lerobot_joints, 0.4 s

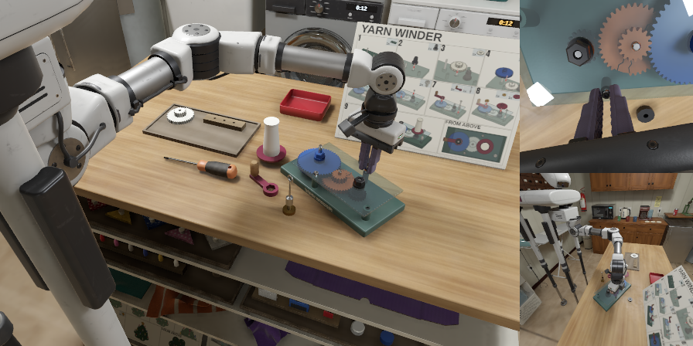R joints 2 91 94 79 89 86 120, 687 -400 890, 0 0 -100, 37 93 0, 10. Torso joints 658. Base. Camera -60 -451 1470, 71 29 -64, 37 -93 -1
{"j1.pos": 2.5, "j2.pos": 90.5, "j3.pos": 94.3, "j4.pos": 79.1, "j5.pos": 88.8, "j6.pos": 86.0, "j7.pos": 120.4, "grip.pos": 9, "t1.pos": 657.7, "forward.pos": 0.0, "left.pos": 0.0, "turn_left.pos": 0.0}

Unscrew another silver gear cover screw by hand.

{"j1.pos": 2.5, "j2.pos": 90.6, "j3.pos": 94.4, "j4.pos": 79.1, "j5.pos": 88.7, "j6.pos": 85.9, "j7.pos": 113.3, "grip.pos": 7, "t1.pos": 657.7, "forward.pos": 0.0, "left.pos": -0.1, "turn_left.pos": 0.0}
